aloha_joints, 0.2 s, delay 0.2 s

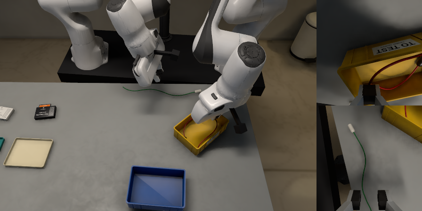R joints 9 -10 47 150 55 21 107, 347 21 111, 7 43 -90, 99 -17 0, 24. L joints -23 -4 40 148 18 36 37, 477 223 66, -4 -13 -99, 57 -82 8, 0. Camera 969 87 731, -61 -7 -79, -10 99 -1
[-0.399, -0.063, 0.696, 2.582, 0.309, 0.634, 0.644, 0.00, 0.161, -0.174, 0.818, 2.624, 0.962, 0.363, 1.869, 0.30]

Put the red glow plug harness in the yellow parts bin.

[-0.398, 0.078, 0.706, 2.580, -0.087, 0.506, 0.985, 0.00, 0.187, 0.101, 0.866, 2.579, 0.941, 0.119, 1.815, 0.30]
